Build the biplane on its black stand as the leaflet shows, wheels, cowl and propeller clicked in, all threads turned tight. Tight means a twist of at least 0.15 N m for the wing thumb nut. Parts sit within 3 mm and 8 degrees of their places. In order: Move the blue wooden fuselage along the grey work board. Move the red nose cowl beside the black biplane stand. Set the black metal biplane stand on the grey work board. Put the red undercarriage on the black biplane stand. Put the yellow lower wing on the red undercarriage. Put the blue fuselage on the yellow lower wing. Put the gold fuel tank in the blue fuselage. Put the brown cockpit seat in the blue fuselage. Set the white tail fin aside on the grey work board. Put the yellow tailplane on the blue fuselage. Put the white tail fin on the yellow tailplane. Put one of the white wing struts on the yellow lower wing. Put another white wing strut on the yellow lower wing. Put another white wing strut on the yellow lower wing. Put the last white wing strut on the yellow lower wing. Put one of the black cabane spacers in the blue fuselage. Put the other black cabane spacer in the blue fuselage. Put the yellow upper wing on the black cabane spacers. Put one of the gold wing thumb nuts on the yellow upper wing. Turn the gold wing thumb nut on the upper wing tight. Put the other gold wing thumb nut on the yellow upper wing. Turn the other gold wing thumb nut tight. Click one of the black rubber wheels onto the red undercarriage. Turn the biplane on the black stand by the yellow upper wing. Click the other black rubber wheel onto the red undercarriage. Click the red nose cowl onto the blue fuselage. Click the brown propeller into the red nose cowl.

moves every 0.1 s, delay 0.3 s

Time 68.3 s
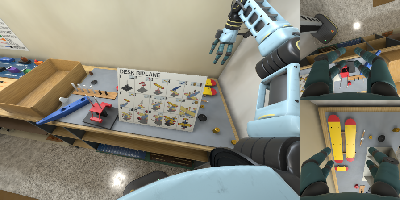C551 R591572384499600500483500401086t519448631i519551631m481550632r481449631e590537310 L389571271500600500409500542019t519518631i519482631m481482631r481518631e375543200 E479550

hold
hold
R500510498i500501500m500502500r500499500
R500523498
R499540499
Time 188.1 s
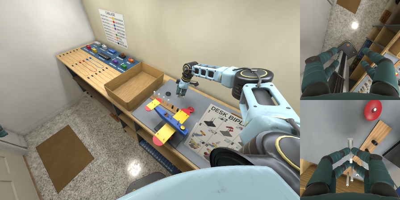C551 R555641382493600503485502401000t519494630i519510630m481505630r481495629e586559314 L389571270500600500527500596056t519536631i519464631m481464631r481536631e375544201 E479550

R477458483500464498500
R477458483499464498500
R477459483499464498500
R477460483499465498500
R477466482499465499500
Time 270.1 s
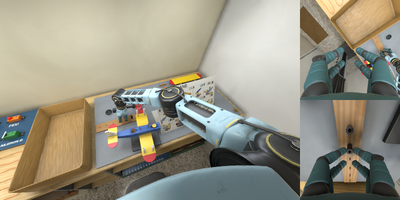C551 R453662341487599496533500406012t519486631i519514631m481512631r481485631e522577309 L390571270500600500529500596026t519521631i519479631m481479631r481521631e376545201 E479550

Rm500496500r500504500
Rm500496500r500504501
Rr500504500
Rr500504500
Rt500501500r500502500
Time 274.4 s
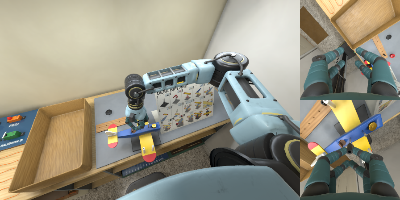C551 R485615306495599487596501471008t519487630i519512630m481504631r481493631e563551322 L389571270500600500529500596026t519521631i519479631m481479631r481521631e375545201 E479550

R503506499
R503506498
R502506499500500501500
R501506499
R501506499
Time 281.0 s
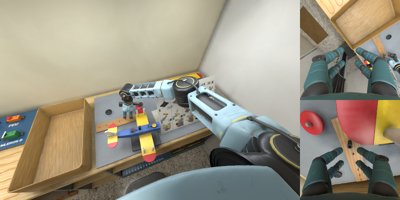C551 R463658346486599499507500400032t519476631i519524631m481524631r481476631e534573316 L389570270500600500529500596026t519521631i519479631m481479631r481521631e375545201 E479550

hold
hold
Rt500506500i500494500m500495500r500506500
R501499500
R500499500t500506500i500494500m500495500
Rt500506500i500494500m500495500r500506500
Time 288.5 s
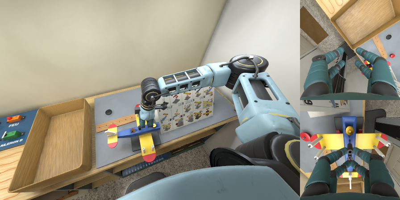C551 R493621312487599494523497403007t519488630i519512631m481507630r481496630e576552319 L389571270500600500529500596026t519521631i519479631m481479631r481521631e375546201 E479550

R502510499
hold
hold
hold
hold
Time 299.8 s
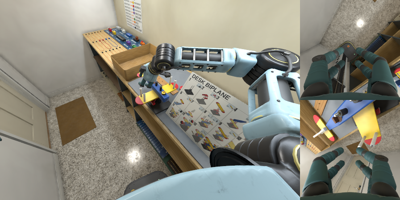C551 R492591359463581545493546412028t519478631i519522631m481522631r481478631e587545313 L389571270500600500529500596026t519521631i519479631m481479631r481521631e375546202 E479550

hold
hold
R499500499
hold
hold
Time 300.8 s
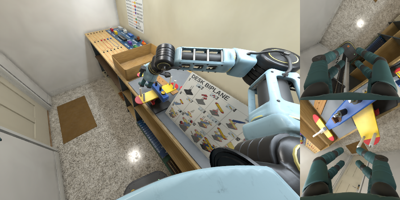C551 R492591359463581546493546412028t519478631i519522631m481522631r481478631e587545314 L389571270500600500529500596026t519521631i519479631m481479631r481521631e375546201 E479550

hold
E490497
E465491
E431482
E401473
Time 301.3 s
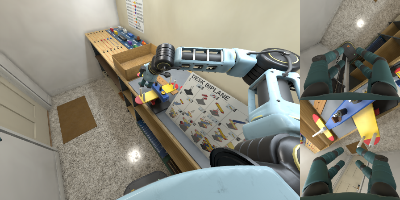C550 R491591359462581545493546412028t519478631i519522631m481522631r481478631e586545314 L389571269500600500528500596026t519521631i519479631m481479631r481521631e375546200 E479550

E385469
E388469
E409475
E442484
hold
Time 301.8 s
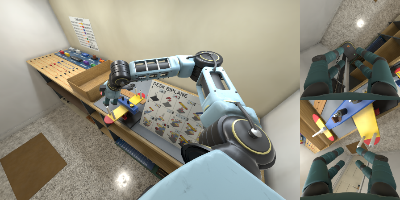C543 R432594339446581523535546419028t519478631i519522631m481522631r481478631e537548343 L383574212500600500480500598026t519521631i519479631m481479631r481521631e403549144 E451543

hold
hold
hold
hold
hold
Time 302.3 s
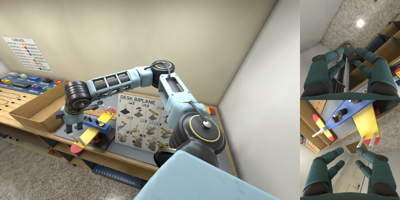C540 R411595322442581511551546427028t519478631i519522631m481522631r481478631e513549348 L389575188500600500461500592026t519521631i519479631m481479631r481521631e422550126 E440540

R501493512499502501500t500494500i500506500m500506500r500493500
R501487526498504501500t500482500i500518500m500518500r500482500
R500477544497507502500t500471500i500529500m500529500r500471500
R501472558496509502500t500475500i500526500m500526500r500474500
R506474568495511502500
R514481572495512501500
R523494571495512499500
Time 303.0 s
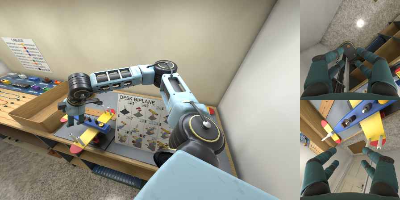C540 R411588335442580512545545423078t519452632i519546632m481546632r481454631e517548349 L389575188500600500461500592026t519521631i519479631m481479631r481521631e422550126 E440540

R531506568495512497500e522503501
R537514565496512496500e520504501
R540517563496513495500e519504500
R545520559496512494500e521505499
R550523554496512494500
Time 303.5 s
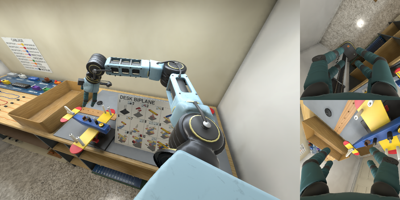C540 R421587366446583516531537412091t519446631i519553631m481553631r481447631e526550349 L389575188500600500461500592026t519521631i519479631m481479631r481521631e422550126 E440540

R555524548496511494500
R559526542496511493500
R562526539496510492500
R562526537496510492500
R563526536496510493500
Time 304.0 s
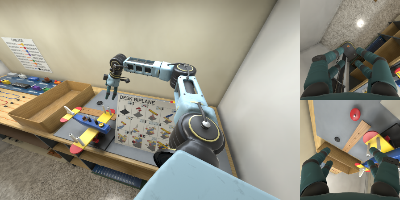C540 R440596388455588518519529406091t519446631i519554631m481553631r481447631e535552348 L389575188500600500461500592026t519521631i519479631m481479631r481521631e422550126 E440540

R564525534496510493500
R567524529495509493500
R569522523495509493500
R572520517495509493500
R573519513495509492500
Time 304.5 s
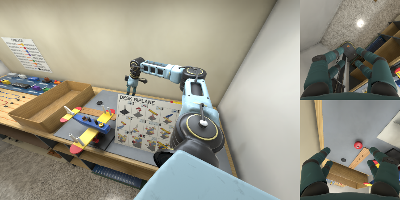C540 R471609405469593517507520402091t519446631i519554631m481553631r481447631e546555346 L389575188500600500461500592026t519521631i519479631m481479631r481521631e421550126 E440540

R574518512496508492500
R574518511496508492500
R574517510495508493500
R575517508495508493500
R576515503495508494500e516503491
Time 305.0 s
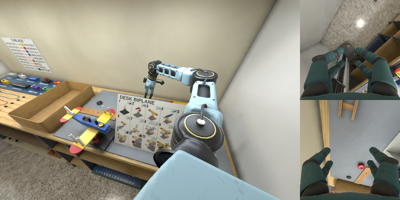C540 R503618412481597513496513401091t519446631i519554631m481553631r481447631e556556341 L388575188500600500461500592026t519521631i519479631m481479631r481521631e421550126 E440540

R576514498495508494500e517504489 Le499503500
R576512494496508494500e517504487
R575511491496507494500
R576511489495507494500
R574512489495507495500
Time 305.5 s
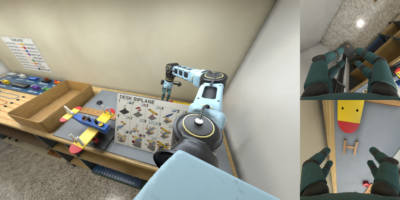C540 R537624413491599507484506401091t519446631i519554631m481553631r481447631e564556337 L388574188500600500461500592026t519521631i519479631m481479631r481521631e421550126 E440540

R567514490496506495500
R555516492497505496500
R535518495498503497500
R518519497
R506514499
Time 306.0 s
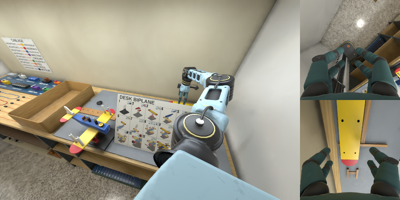C540 R567631409498600501475500403091t519446631i519554631m481553631r481447631e567557334 L388575188500600500461500592026t519521631i519479631m481479631r481521631e421550126 E440540

R501506499
hold
hold
hold
hold
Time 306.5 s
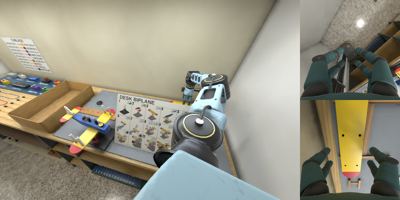C540 R572636408500600500474500403091t519446631i519554631m481553631r481447631e565558336 L388575188500600500461500592026t519521631i519479631m481479631r481521631e421550126 E440540

R500499498
hold
hold
R500499498
hold
hold
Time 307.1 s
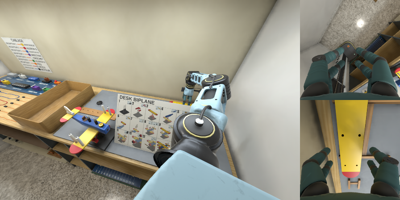C540 R572636408500600500474500403091t519446631i519554631m481553631r481447631e566558335 L388575188500600500461500592026t519521631i519479631m481479631r481521631e421550126 E440540

hold
R501506497
R501514496
R501521496500500499500
R501524498
R500521499
R501516499
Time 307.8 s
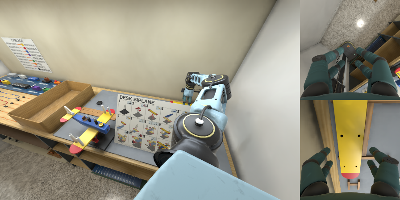C540 R572640407500600500474500403091t519446631i519554631m481553631r481447631e565558336 L388575188500600500461500592026t519521631i519479631m481479631r481521631e421550126 E440540

R501508499
R501503499
hold
hold
hold
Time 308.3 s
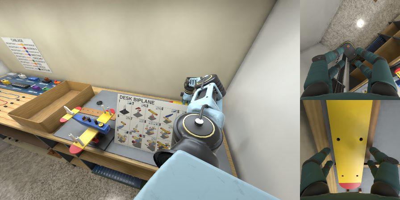C540 R572647407501600500474500403091t519446631i519554631m481553631r481447631e561560339 L388575188500600500461500592026t519521631i519479631m481479631r481521631e421550126 E440540

Rt500511500i500489500m500489500r500512500
Rt500512500
Rt500511500i500489500m500489500r500512500
Rt500503500i500495500m500495500r500506500
Rt500515499i500476498m500476498r500524498
Rt500530494i500455488m500455488r500545488
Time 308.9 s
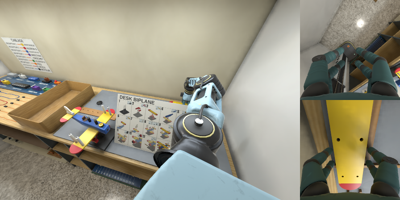C540 R572647407501600500474500403073t519456631i519545632m481545632r481456631e561560339 L388575188500600500461500592026t519521631i519479631m481479631r481521631e421550126 E440540

Rt500539489i500443478m500443478r500556477
Rt500536490i500446480m500446480r500553479
Rt500531493i500451484m500451484r500548484
Rt500527494i500456487m500456487r500543487
Rt500524496i500460490m500460490r500539490
Rt500523496i500462491m500462491r500536491
Rt500522497i500464492m500464492r500535492
Rt500521497i500465493m500465493r500534493
Rt500520497i500466493m500466493r500533493
Rr500532493
Ri500466494m500467494
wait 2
R500489498
R500479498
R501474499
R502476499
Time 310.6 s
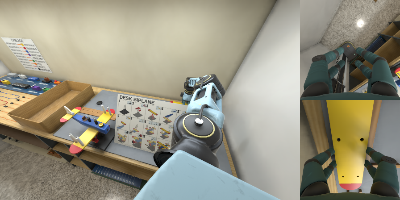C540 R572647407500600500474500403067t519459631i519543632m481543632r481459631e561560338 L388575188500600500461500592026t519521631i519479631m481479631r481521631e421550126 E440540

R501484499
hold
hold
hold
hold
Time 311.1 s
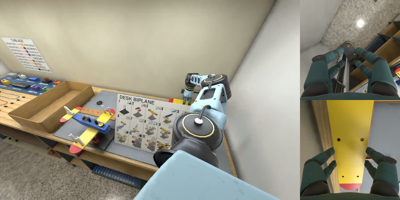C540 R572639407500600500474500403067t519459631i519543632m481543632r481459631e565558336 L388575188500600500461500592026t519521631i519479631m481479631r481521631e421550126 E440540

R501494498e502497499 L500495498e500495500
R500487498e502489499 L500488498e500487500
R500478499e502481498 L501479498e500480500
R500472499e502477498 L501473498e499477501
R501473499e502478499 L501475498e499478501
R501477499e501480499 L500478499e498480500
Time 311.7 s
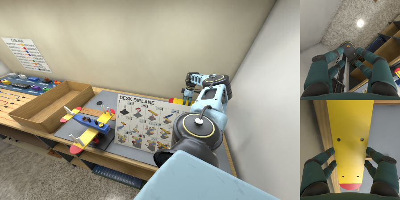C540 R572638407500600500474500403067t519459631i519543632m481543632r481459631e566557335 L388574188500600500461500592026t519521631i519479631m481479631r481521631e421548126 E440540

R501477498e501479499 L500478499e499479500
R500476499e501476499 L500477498e500477500
R500476498e500476500 L501478498e500477500
R500477499e500477500 L501478498e500478500
R500479499e500479500 L501480498e500479500
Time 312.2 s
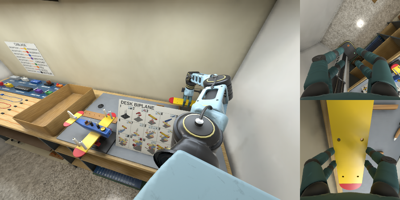C540 R572637407500600500474500403067t519459631i519543632m481543632r481459631e567558335 L388573188500600500461500592026t519521631i519479631m481479631r481521631e420549127 E440540

R501482499e499481501 L500483498e500480499
Re497485501 L500490498e502485498
hold
hold
hold
